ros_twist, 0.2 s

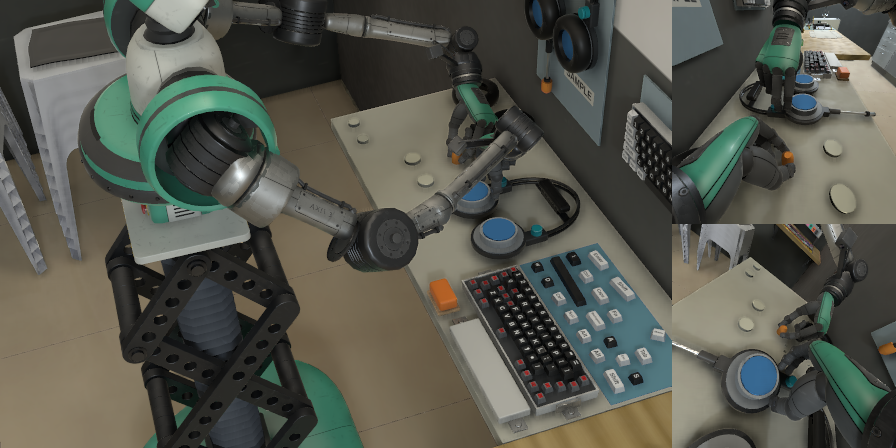R 533 -36 39, 0 0 -100, 12 99 0, 40, tips 15 20 125, 23 75 126, 6 75 126, -10 40 66, -22 39 60. L 520 94 18, -52 -24 -82, -43 90 0, 4, tips 15 -33 124, 16 -61 125, 7 -44 70, -10 -40 62, -21 -40 56. Base. Camera -58 -1369 1249, 16 73 -66, 95 -29 -9

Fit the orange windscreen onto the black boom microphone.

right_twist: {linear: {x: 0.000, y: 0.000, z: 0.000}, angular: {x: 0.00, y: 0.00, z: 0.00}}
right_gripper: {position: 0.041}
right_thumb: {thumb_x: 0.000, thumb_y: 0.000, thumb_z: 0.000}
right_index: {index_x: 0.000, index_y: 0.000, index_z: 0.000}
right_middle: {middle_x: 0.000, middle_y: 0.000, middle_z: 0.000}
right_ring: {ring_x: 0.000, ring_y: 0.000, ring_z: 0.000}
right_little: {little_x: 0.000, little_y: 0.000, little_z: 0.000}
left_twist: {linear: {x: -0.002, y: -0.001, z: 0.064}, angular: {x: 0.01, y: -0.16, z: -0.04}}
left_gripper: {position: 0.000}
left_thumb: {thumb_x: 0.000, thumb_y: 0.000, thumb_z: 0.000}
left_index: {index_x: 0.000, index_y: 0.000, index_z: 0.000}
left_middle: {middle_x: 0.000, middle_y: 0.000, middle_z: -0.009}
left_ring: {ring_x: 0.000, ring_y: 0.000, ring_z: -0.009}
left_little: {little_x: -0.001, little_y: -0.001, little_z: -0.006}
cmd_vel: {linear: {x: 0.000, y: 0.000}, angular: {z: 0.00}}
